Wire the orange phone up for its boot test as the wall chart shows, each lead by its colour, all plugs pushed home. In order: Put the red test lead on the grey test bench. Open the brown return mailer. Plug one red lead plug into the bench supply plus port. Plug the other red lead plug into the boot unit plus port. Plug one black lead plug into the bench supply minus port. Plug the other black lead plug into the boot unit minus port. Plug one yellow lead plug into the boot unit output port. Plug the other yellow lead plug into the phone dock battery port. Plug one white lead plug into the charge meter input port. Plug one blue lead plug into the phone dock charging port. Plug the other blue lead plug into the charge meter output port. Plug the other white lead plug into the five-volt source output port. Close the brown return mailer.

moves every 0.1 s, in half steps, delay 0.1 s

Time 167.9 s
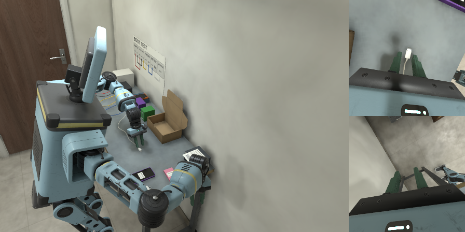C535 R545742415508597475405500469036e497681365 L463762526521594473422500438028e401685593

hold
L500500500
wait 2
L498510496500502500500
L494520492500506500500
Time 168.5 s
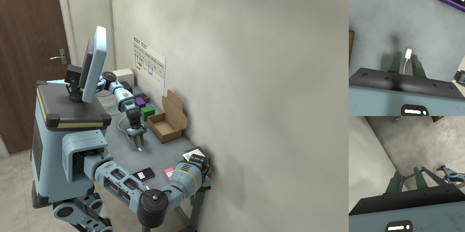C535 R545742415508597475405500469036e497681364 L463762526521594473421500438028e401685593

L494524494
L498522498e506506494
L500518498
L502512500500500500500
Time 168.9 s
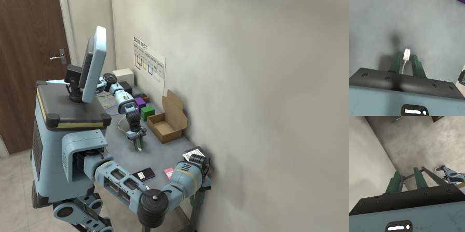C535 R545742415508597476405500469036e497681364 L462767525521594472420500440028e403687592

L498510500
hold
hold
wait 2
L500502500500500502472
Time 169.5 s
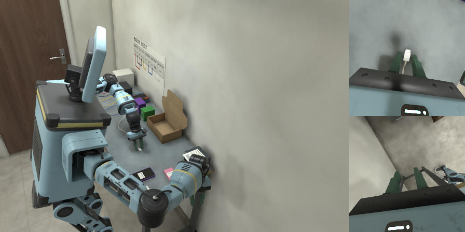C535 R545742415508597475405500469036e497681365 L462768525521594472420500440028e403688592

L500500500
hold
hold
hold
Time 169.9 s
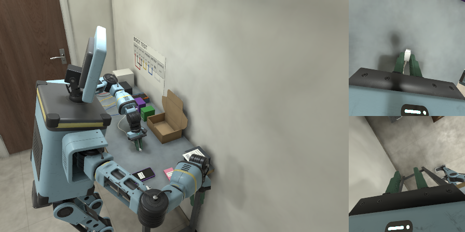C535 R545742415508597475405500469036e497681365 L462768525520594472420499440015e403688592

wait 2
L497464514500496500500
L492432532500490498500
L483424557500476498500
L473442579500462502500e424462535
